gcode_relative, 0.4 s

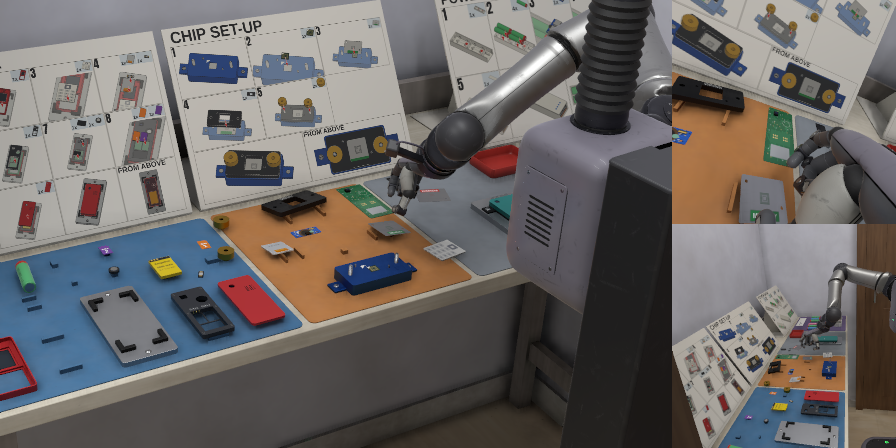R 473 -46 54, 17 33 -93, 87 -50 -2, 29, tips 13 11 91, 13 68 91, 5 37 62, -8 34 55. Base. Camera -739 948 872, 71 -52 -48, -57 -82 4

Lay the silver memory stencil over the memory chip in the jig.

G91 G1 X8.4 Y-10.4 Z-17.2 A8.2 B-4.0 C20.0 S29.0
